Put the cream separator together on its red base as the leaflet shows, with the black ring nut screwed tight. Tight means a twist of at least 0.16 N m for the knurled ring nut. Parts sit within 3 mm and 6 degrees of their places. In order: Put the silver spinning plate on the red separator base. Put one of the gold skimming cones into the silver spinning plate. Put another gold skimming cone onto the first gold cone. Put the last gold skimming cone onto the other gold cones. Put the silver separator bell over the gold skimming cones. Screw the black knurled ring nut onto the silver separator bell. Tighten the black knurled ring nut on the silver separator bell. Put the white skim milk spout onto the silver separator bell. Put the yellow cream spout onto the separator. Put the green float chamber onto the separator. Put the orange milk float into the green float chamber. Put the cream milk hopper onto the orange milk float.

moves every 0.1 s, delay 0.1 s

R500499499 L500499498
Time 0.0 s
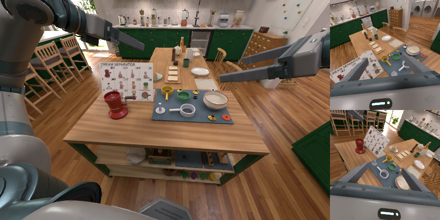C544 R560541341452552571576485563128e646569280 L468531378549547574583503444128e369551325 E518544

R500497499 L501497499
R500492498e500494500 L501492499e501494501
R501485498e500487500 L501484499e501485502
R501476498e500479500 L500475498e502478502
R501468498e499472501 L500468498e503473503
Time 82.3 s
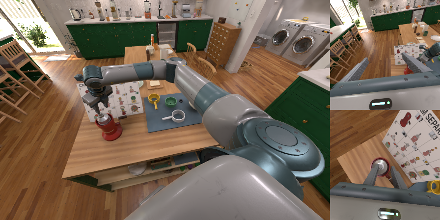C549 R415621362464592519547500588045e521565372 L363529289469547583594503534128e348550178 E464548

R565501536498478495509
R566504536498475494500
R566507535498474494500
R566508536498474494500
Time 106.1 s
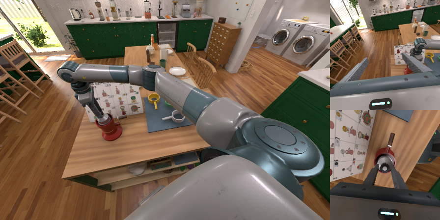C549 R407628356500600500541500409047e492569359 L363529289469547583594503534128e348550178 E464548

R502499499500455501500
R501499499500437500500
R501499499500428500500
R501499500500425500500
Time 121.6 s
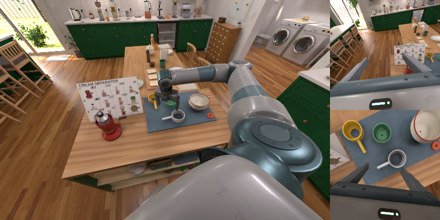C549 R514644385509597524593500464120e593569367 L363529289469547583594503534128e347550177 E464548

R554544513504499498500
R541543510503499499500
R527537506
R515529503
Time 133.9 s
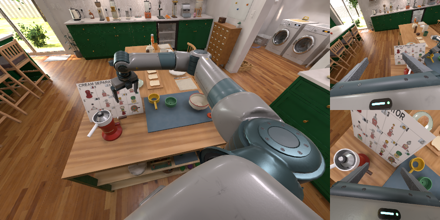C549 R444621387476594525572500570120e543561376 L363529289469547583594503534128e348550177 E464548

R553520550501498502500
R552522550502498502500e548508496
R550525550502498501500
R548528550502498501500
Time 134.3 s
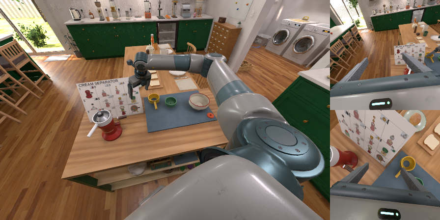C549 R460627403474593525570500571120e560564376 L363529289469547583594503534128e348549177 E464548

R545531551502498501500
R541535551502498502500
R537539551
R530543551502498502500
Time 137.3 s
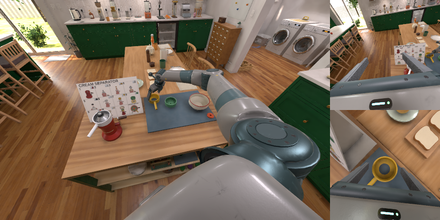C549 R477667440470592527567500574120e563582372 L363529289469547583594503534128e348550177 E464548

R501522500
R501517499
hold
R501504499
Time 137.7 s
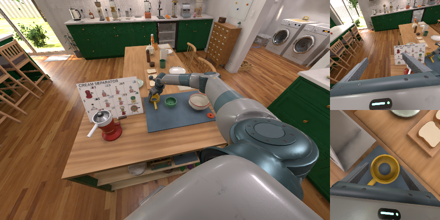C549 R478674440470592527567500574120e562585371 L363529289469547583594503534128e348550177 E464548

hold
hold
hold
R500499499500500500460
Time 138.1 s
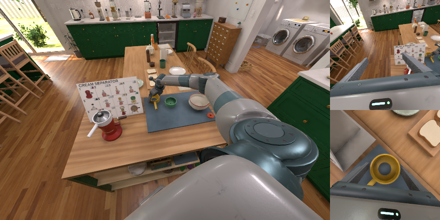C549 R478674440470592527567500574120e561585371 L363529289469547583594503534128e348550177 E464548

R500499499500500500460
R500499499500500500460
R501499499500500500490
R501499499500500500490
R501499499500500500490
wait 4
R502489498
R503478496
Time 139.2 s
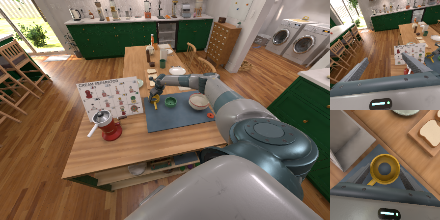C549 R478674440470592527567500574101e562585371 L363529289469547583594503534128e348550177 E464548

R506460491500498500500
R508446485500496500500
R507435478500494500500
R504431471500491500500
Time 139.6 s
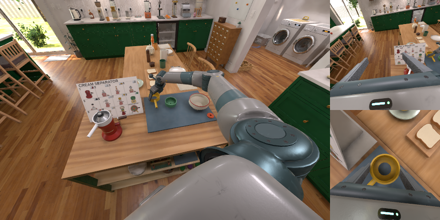C549 R479663437470592527565500576101e569579372 L363529289469547583594503534128e348550177 E464548

R497431466499489500500
R491433462499488500500
R483436458499488500500e507472503
R477440454499487500500e500473504
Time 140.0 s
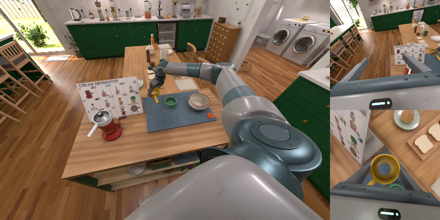C549 R479645429467591524558500581101e575572372 L363529289469547583594503534128e347550177 E464548

R470445451499487500500
R464450449499487500500
R459455448499487500500
R455460447500487500500
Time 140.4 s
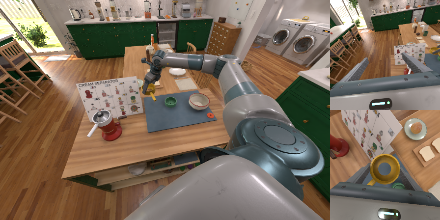C549 R469626413464591518546500589101e573563374 L363529289469547583594503534128e347550177 E464548

R453465447500488500500
R450469446500488500500
R448474446500488500500
R447478446500487500500e451490505
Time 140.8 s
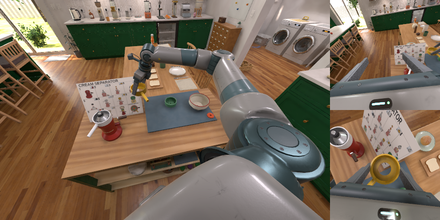C549 R454615397462592514534500594101e562559376 L363529289469547583594503534128e348550177 E464548

R445482447500487500500e447490503
R444485448500487501500e444493501
R443489448499488501500e443494499
R443493448499488501500
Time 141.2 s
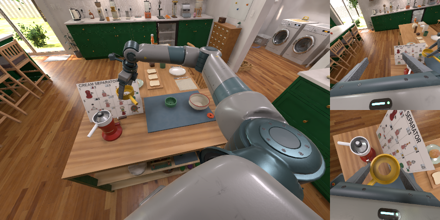C549 R437611381461592509520500598101e546557377 L363530289469547583594503534128e348550177 E464548

R442497449500488501500
R442500450500488500500
R445505453500490500500
R451510459500492500500
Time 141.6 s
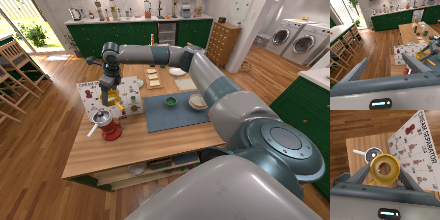C549 R419610366460592503508500600101e528556374 L363529289469547583594503534128e348550177 E464548

R463514468
R475516479
R488515489
R495512495
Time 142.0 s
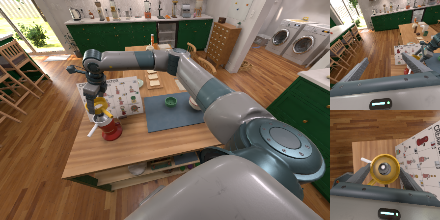C549 R407614356460592501502500600101e517559372 L363529289469547583594503534128e348550178 E464548

R500508498500500501500
R501505499
R501503499
R501502499
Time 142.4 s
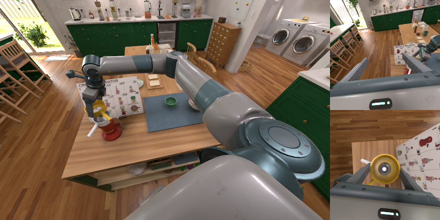C549 R406617356460592501502500600101e517561371 L363529289469547583594503534128e348549178 E464548

hold
hold
R502499500
hold
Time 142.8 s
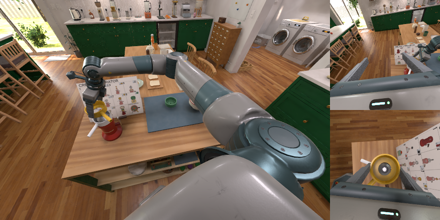C549 R406618355460592501502500600101e517561371 L363529289469547583594503534128e348550177 E464548

hold
hold
hold
R503499500
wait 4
R501508500
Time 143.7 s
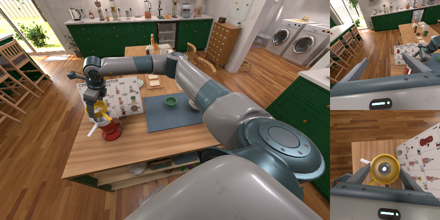C549 R406618356460592501502500600101e517561371 L363529289469547583594503534128e348550178 E464548

R501517500
R501527500
R502531500
R502528500
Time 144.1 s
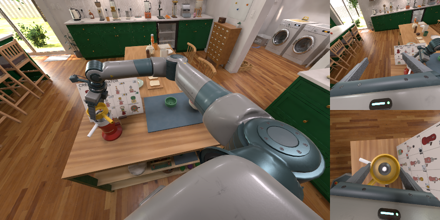C549 R406624356460592501502500600101e517565371 L363529289469547583594503534128e348550178 E464548

R502521500
R502512499
hold
hold
